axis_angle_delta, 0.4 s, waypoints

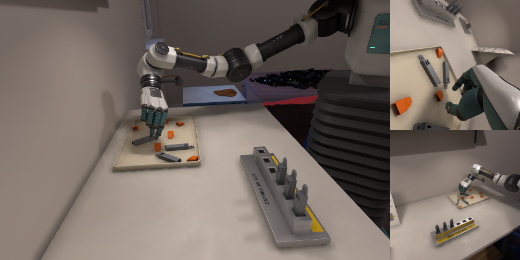R 567 -520 57, 35 -3 -94, 45 88 14, 15, tips 15 25 124, 15 68 125, 6 43 74, -10 40 66, -21 39 60. Base. Camera 993 -53 366, -72 -53 -44, -58 82 -4

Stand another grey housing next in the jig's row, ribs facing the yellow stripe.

position: -2.1 -5.8 -0.4; rotation: -0.71 -0.49 0.51 17.2; thumb: 0.0 0.0 0.0; index: 0.0 0.0 0.0; middle: 0.0 0.0 0.0; ring: 0.0 0.0 0.0; little: 0.0 0.0 0.0
base: 0.0 0.0 0.0
